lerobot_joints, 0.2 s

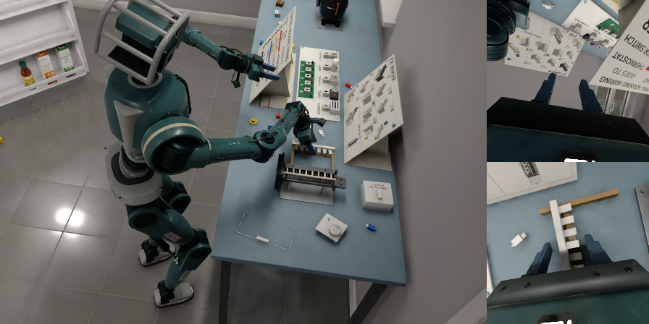R joints 69 0 -85 42 42 -71 -98, 655 -76 38, 43 -25 -87, -50 -86 0, 62. L joints 70 50 -76 124 18 -68 72, 552 145 268, 90 -15 -41, 16 99 0, 44. Torso joints 424. Base. Camera -149 -1064 1371, 29 58 -76, 92 -38 6
{"right_j1.pos": 69.0, "right_j2.pos": 0.0, "right_j3.pos": -85.4, "right_j4.pos": 42.1, "right_j5.pos": 42.1, "right_j6.pos": -71.1, "right_j7.pos": -98.3, "right_grip.pos": 57, "left_j1.pos": 69.6, "left_j2.pos": 49.8, "left_j3.pos": -75.8, "left_j4.pos": 123.8, "left_j5.pos": 17.6, "left_j6.pos": -68.0, "left_j7.pos": 72.0, "left_grip.pos": 40, "t1.pos": 423.7, "forward.pos": 0.0, "left.pos": 0.0, "turn_left.pos": 0.0}

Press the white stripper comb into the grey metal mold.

{"right_j1.pos": 68.7, "right_j2.pos": -0.2, "right_j3.pos": -85.4, "right_j4.pos": 41.5, "right_j5.pos": 41.9, "right_j6.pos": -70.7, "right_j7.pos": -98.4, "right_grip.pos": 57, "left_j1.pos": 69.6, "left_j2.pos": 49.8, "left_j3.pos": -75.8, "left_j4.pos": 123.8, "left_j5.pos": 17.6, "left_j6.pos": -68.0, "left_j7.pos": 72.0, "left_grip.pos": 40, "t1.pos": 423.7, "forward.pos": 0.0, "left.pos": 0.0, "turn_left.pos": 0.0}
